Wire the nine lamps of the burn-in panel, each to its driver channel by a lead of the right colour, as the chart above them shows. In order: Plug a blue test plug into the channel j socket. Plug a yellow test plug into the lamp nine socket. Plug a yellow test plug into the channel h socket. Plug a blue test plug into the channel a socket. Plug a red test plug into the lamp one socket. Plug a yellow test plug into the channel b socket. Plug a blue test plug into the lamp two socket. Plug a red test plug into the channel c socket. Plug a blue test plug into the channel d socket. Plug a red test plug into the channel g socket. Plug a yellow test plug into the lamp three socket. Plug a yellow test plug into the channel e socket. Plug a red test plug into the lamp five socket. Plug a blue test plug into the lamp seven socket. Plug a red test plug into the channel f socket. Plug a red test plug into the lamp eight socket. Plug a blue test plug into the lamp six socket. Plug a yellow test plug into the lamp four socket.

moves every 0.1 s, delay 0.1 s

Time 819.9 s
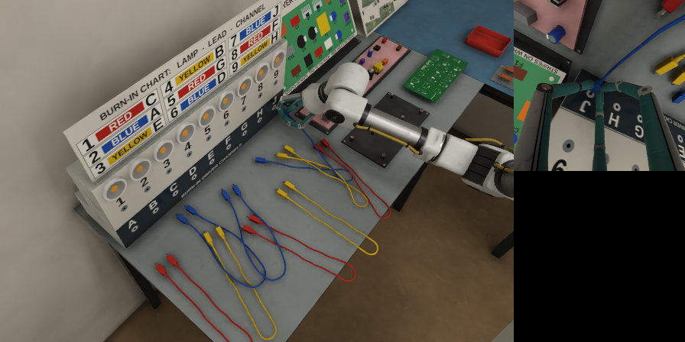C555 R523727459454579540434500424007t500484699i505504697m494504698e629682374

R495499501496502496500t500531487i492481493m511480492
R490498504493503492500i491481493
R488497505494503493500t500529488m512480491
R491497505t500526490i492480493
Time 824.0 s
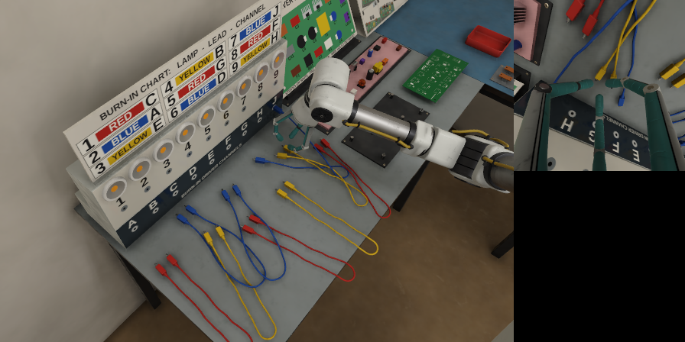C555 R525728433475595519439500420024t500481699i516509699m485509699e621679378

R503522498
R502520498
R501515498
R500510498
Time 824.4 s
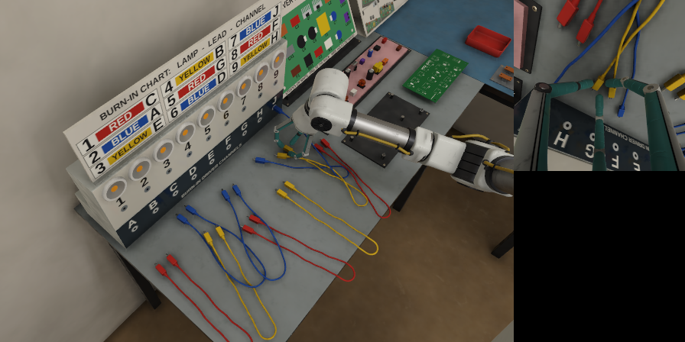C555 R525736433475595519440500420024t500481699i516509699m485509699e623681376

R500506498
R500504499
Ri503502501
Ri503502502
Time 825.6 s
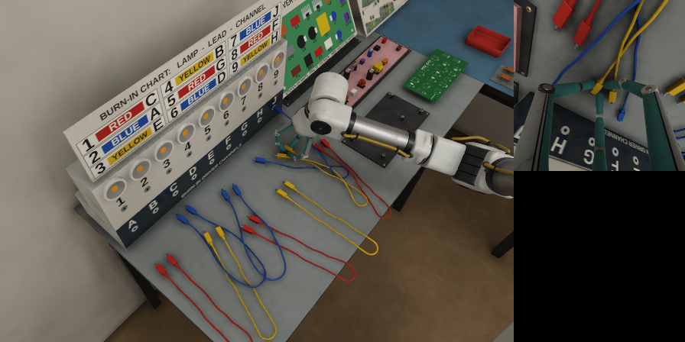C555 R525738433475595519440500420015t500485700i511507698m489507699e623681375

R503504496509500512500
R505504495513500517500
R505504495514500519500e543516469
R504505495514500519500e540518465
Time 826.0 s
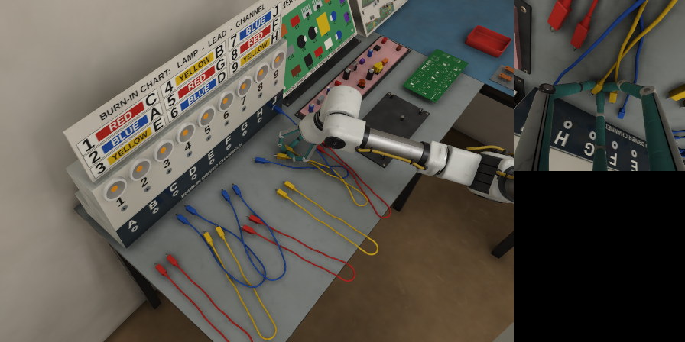C555 R526738433462588529440500420011t500486699i507507697m492507699e631684371

R504504495513500518500e534517464
R503503496510500513500
hold
hold
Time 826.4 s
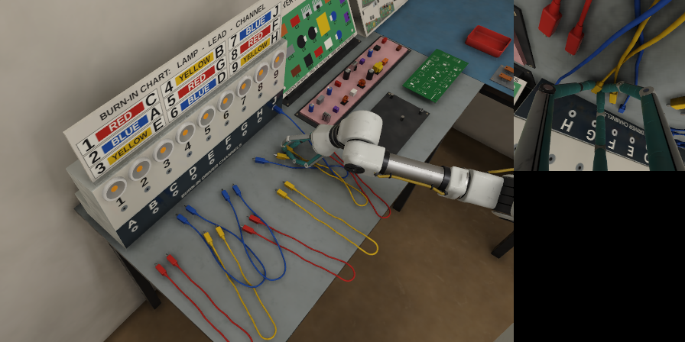C555 R526738433447575540440500420009t500486700i505507697m493507699e643689360

hold
hold
Rt500514495i493492497m512490494
Rt500523491i482485491m522484488
R499496499t500529488i475481486m529480483
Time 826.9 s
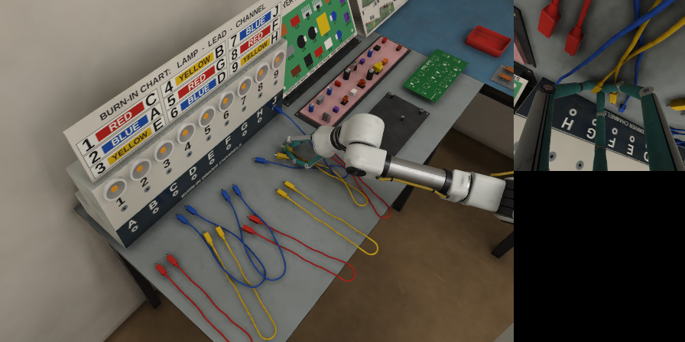C555 R526738433446574541440500420009t500486699i505507697m493507699e644690358

R500488499
R499476499500501499500
R500464500499501499500t500521492i485486492m519485489
R501452503499502498500t500520493i486486493m518486491
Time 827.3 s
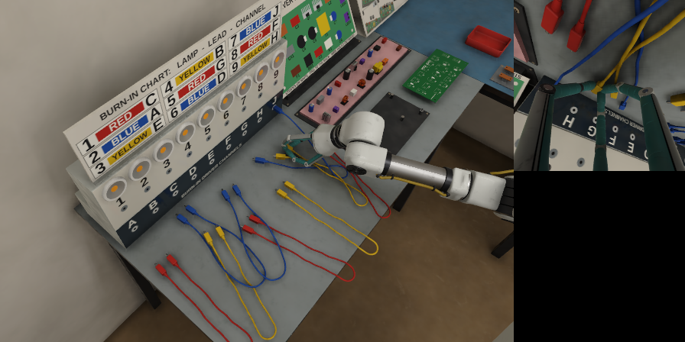C555 R526735433446574541439500420007t500487699i503507696m495507698e644689359

R503444507499502498500e497482524
R506442518498502498500m518485490e496478528
R508446529498502498500
R507452540498502498500
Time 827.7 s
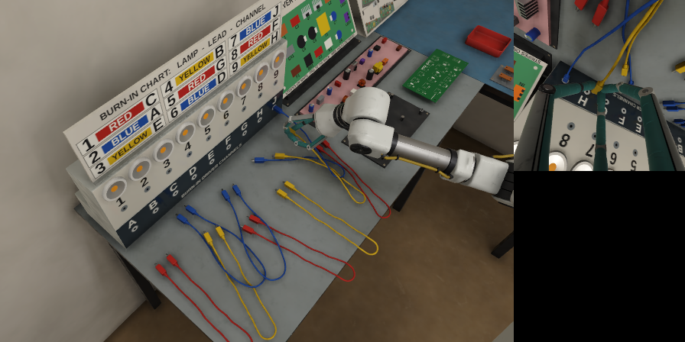C555 R527718436449576541437500422007t500487699i503507697m495507698e644684367

R504460546498502498500
R495471543498502498500
R486482536499502498500
R483491525
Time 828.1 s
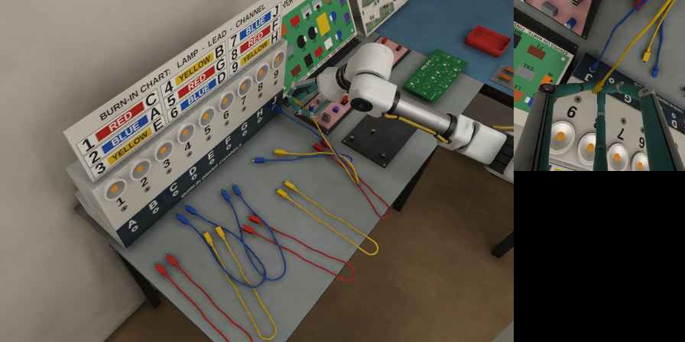C555 R528704451452578540435499424007t500487699i503507697m495507698e639674378

R485496515
R492498507
R497498502
hold
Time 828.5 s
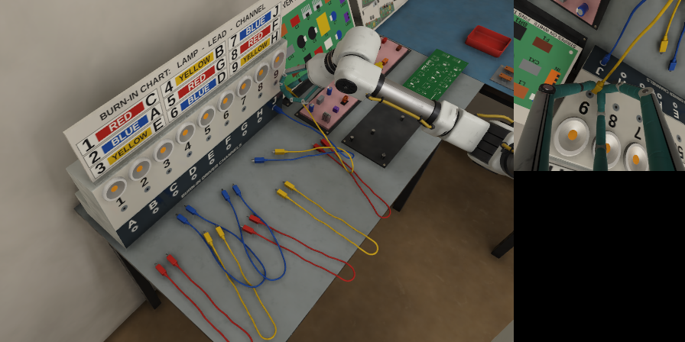C555 R523702458453579540435500424007t500487699i503507697m495507698e631672382

hold
hold
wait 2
R496499501498502497500t500523491i482484490m522484488
R493499504496505495500t500524491i481484490m522483488
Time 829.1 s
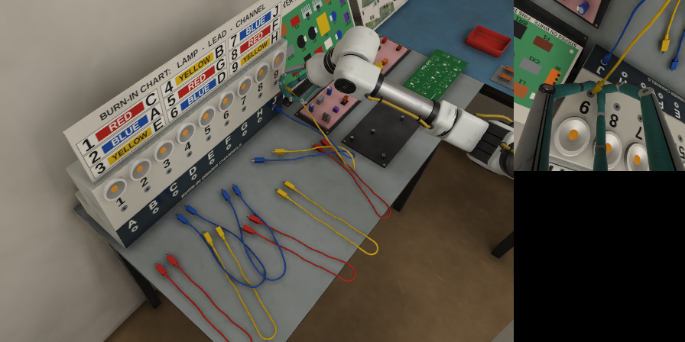C555 R523702459453579540435500424007t500487699i503507697m495507698e631672382

R491499505496504495500i481484489
R492499504m523483487
R495498503501501501500
R496497502503500504500
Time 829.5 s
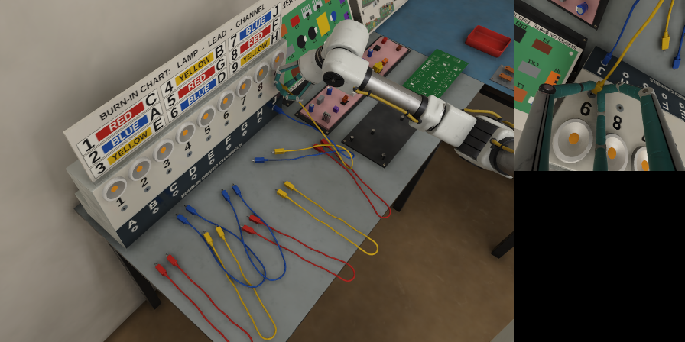C555 R521703460459582539432500427007t500487699i503507696m495507698e624671384

R496499501505500506500
R495499501506500507500t500526490i479483488m524482486
R493498502506500507500t500529488i475480485m527480483
R493497503506500507500t500532486i472479483m531478481
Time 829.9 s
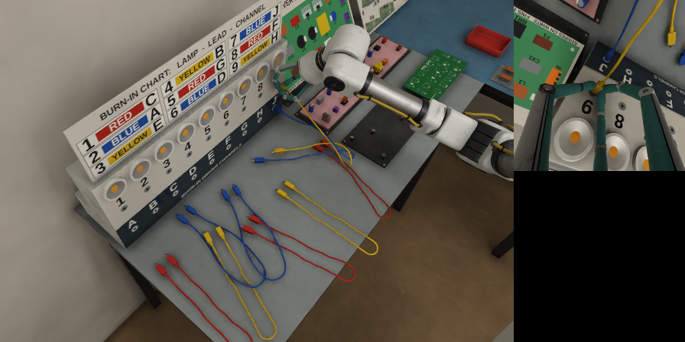C555 R519703462455578543431500427006t500487699i504507696m496507698e625673382

R492497503505500506500t500533485i470478481m532477479e500508493
R491497503
R491497503
R492497502502499502500
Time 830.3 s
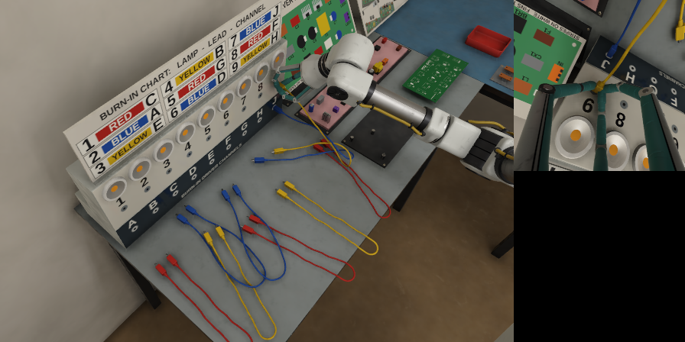C555 R518702462451573547431499428006t500487698i503507696m497507697e627675380

R494497501i470478482
hold
hold
R498498499
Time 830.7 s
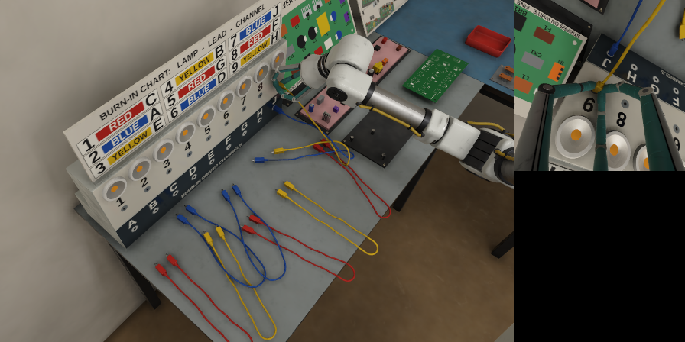C555 R518702463450572547431500428006t500487698i504507696m497507697e627676380

R501499497t500525490i477483487m524482486
R502499497t500509497i492494497m509494496
R502498497500499500500t500499500i501500500m501500500
R505495494499496498500t500499500m500501500
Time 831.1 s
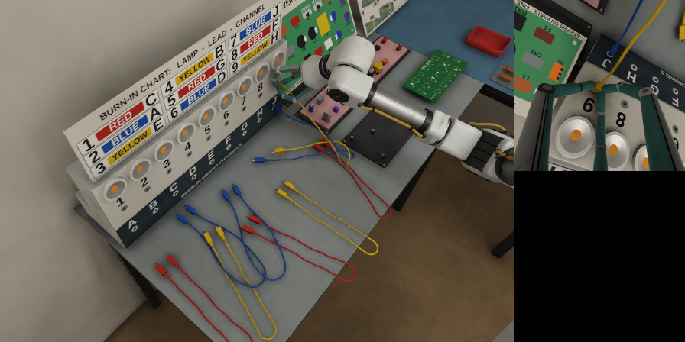C555 R518703463449572547431499427008t500486699i504507696m495507698e628676379

R510491490499492496500t500499500i502501500m499501499
R517485483498487494500t500499499i502501500m499501499
R521482477498483492500t500498499i502501500m498501499
R517487468497480490500i502501500m498501500
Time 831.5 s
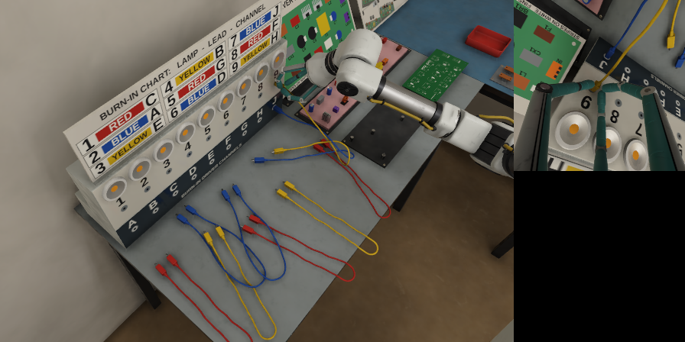C555 R522700459448575541439502420013t500483698i507509697m494508697e633672381

R509495460497479489500t500499501i505501502m493501502
R497507457496479489500i507500502m493501502e503489507
R488515458496479489500t500500501i506500502m494501501e491496505
R483523461496479490500i504500501e482501504
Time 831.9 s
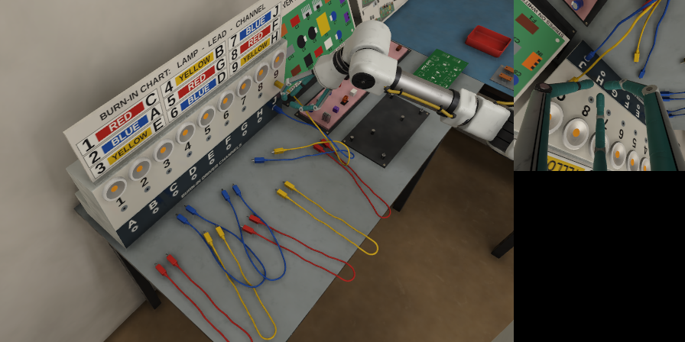C555 R525700445450583526461505408021t500482699i513509698m487510699e639665385

R483529466497479490500m498500500
R487536475497479490500i502500500
R491541484497480489500
R494541493497480489500
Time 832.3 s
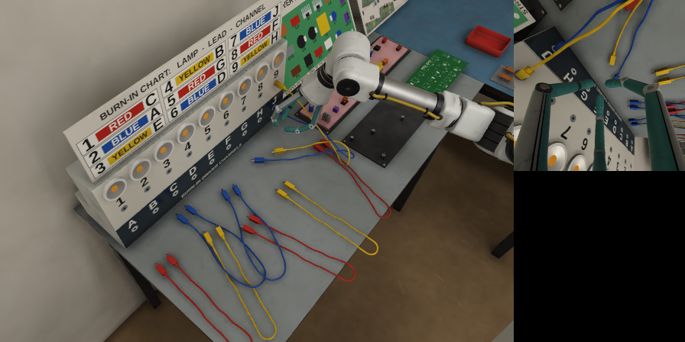C555 R520712433457589510486505401024t500482699i516509699m484510699e633666386

R496537498497480490500t500499500
R498528500497483492500
R500520499498486493500
R500510499
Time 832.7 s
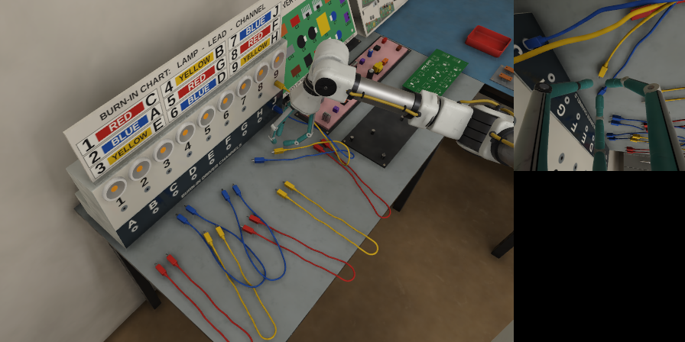C555 R519725432466594498509501400025t500481699i516509699m484510699e624666387

R500503498500496498500
hold
hold
hold
R501504499500499500500
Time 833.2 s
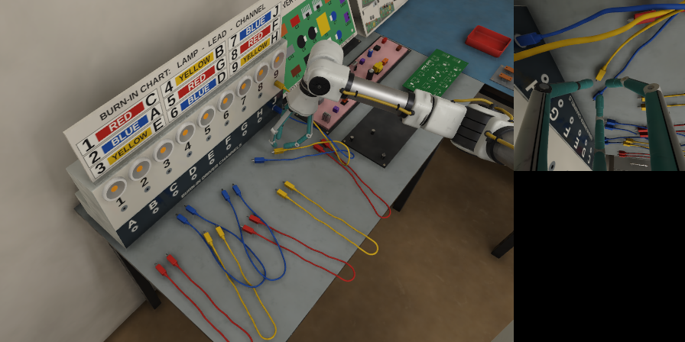C555 R519727431469595495515500401025t500481699i516509699m484510699e620665388

R502511500500498500500
R502519499500497500500
R502523500500496500500
R501520499
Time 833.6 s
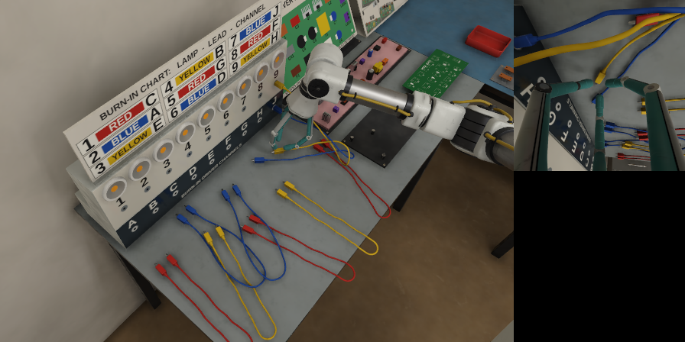C555 R519731432469595494517500401025t500481699i516509699m484510699e620666387

R501515499501498500500
R501510498
R501506498
R500503498500500500500
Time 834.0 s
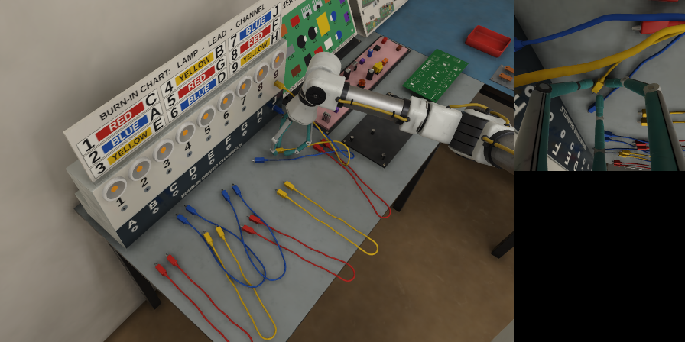C555 R519737432470595494520500402025t500481699i516509699m484510699e620668386

Ri502501501
Ri503501502
Rt500502500i501500502m501499500
Rt500505500i499499502m503498500
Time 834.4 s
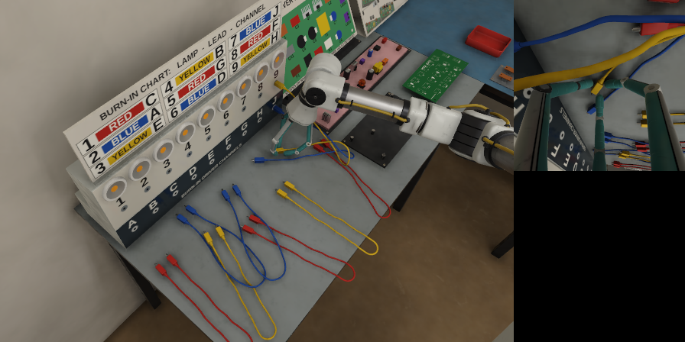C555 R520737432470595494520500402024t500481699i515509698m484510699e619668386

hold
Rt500505500i499499501m503498500
Rt500499500i503501501m503498500
Rt500502499i500499500m502498499
R500502498t500506498i495496499m506496498
Rt500507498m504497498
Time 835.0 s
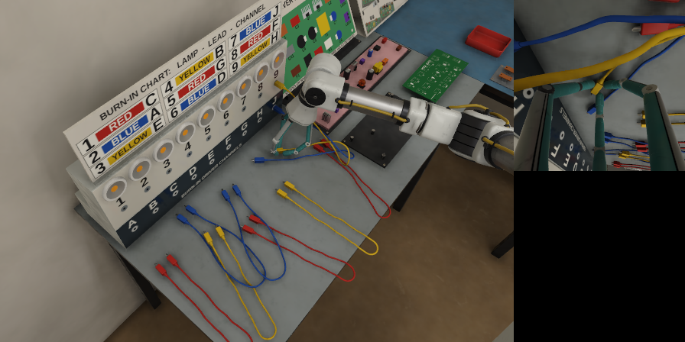C555 R520737432470595494520500402017t500484700i512508698m488508699e619668386

R500501498500500501500i497497499
R502502498498500508500i499497500m502496499
R504504499497500515500i499496500
R506504499496500521500
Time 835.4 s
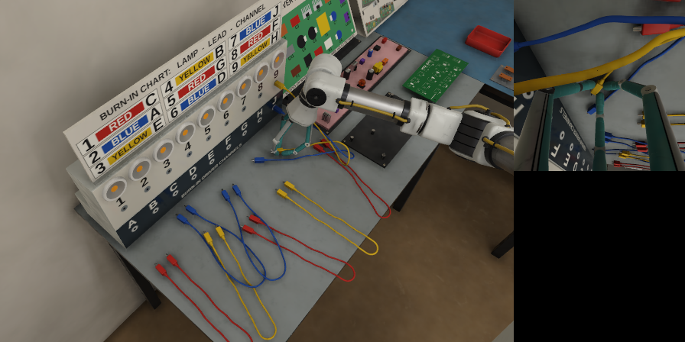C555 R519738432467594493520500402014t500485699i510507697m489508698e621668386

R506505499495500523500
R505505499495500523500i502496501
R504505500495500522500
R503504499497500516500i500497500m504497498
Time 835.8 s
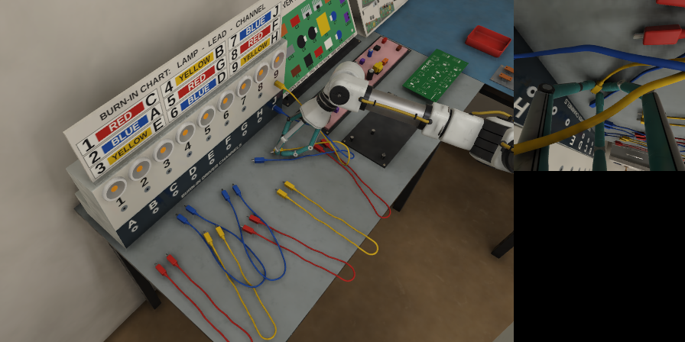C555 R520738432445582488520500402012t500485699i507507697m489507699e632670383

hold
hold
hold
hold
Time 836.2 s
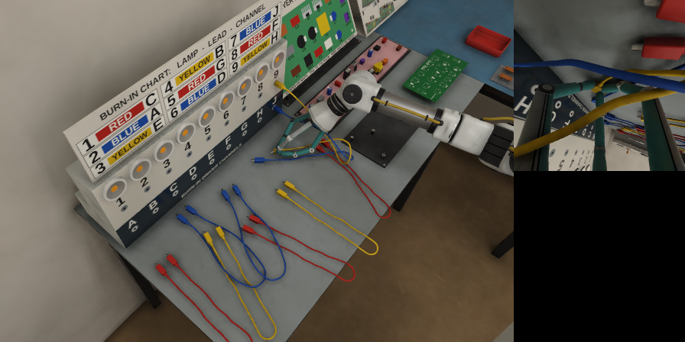C555 R520738432434574486520500402010t500485699i505507696m490506698e636672381

R500501498
Rt500511497i497494499m509494497
Rt500520493i486487494m520488492
R500500498500502500500t500528488i477482487m529482484
R500498497500505499500i476482487m528481485
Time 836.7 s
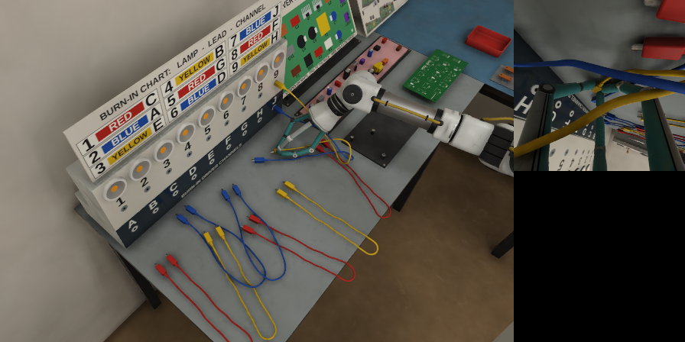C555 R520738432434574486520500402008t500486699i504507696m493507698e636672380

R501494496499510499500t500527489m527481485e510504494
R501488496499515498500i477481487
R500482497500519499500t500521492i484485491m520485489
R500476497500520499500t500519493i487487493m517486491
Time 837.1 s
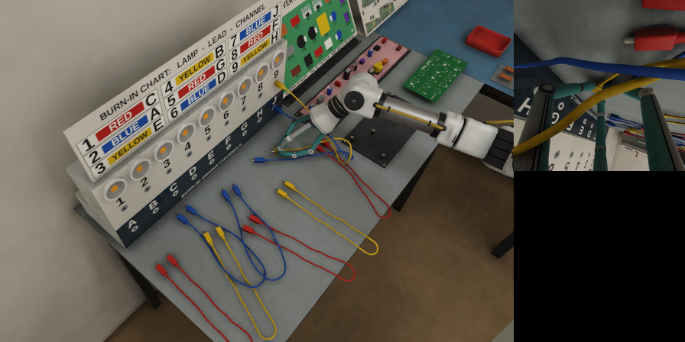C555 R520737432434575493510499401007t500487698i502507696m494507697e640673379

R499474498500521499500
R498473502500521498500
R496476507500521498500
R493483513499521499500
